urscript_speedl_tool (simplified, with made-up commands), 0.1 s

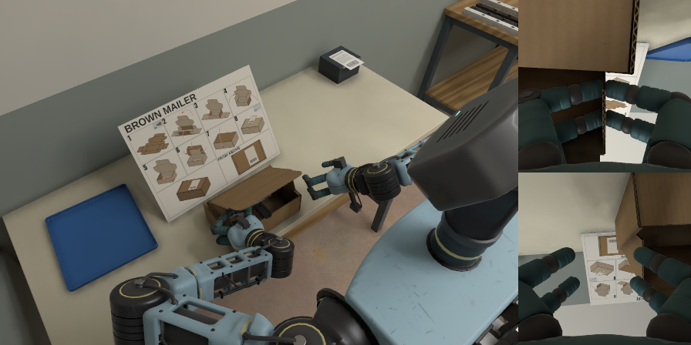R 137 796 673, -55 60 58, -76 -7 -65, 56, tips 19 -36 119, 19 36 119, -19 36 119, -19 -36 119. L -101 818 559, -57 38 72, -77 4 -63, 0, tips 19 6 107, 19 -7 107, -19 -7 108, -19 6 108. Base. Camera 1720, -1 75 66, 100 2 0

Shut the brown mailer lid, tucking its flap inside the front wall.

right: speedl(in_tool([-0.067, -0.042, 0.047, -0.40, 0.54, -0.17]), a=5)
right: rq_move(126)
right: set_thumb([0.000, 0.000, 0.000])
right: set_index([0.000, 0.000, 0.000])
right: set_middle([0.000, 0.000, 0.000])
right: set_ring([0.000, 0.000, 0.000])
left: speedl(in_tool([0.000, 0.000, 0.000, 0.00, 0.00, 0.00]), a=5)
left: rq_move(255)
left: set_thumb([0.000, 0.000, 0.000])
left: set_index([0.000, 0.000, 0.000])
left: set_middle([0.000, 0.000, 0.000])
left: set_ring([0.000, 0.000, 0.000])
set_base([0.000, 0.000, 0.00])
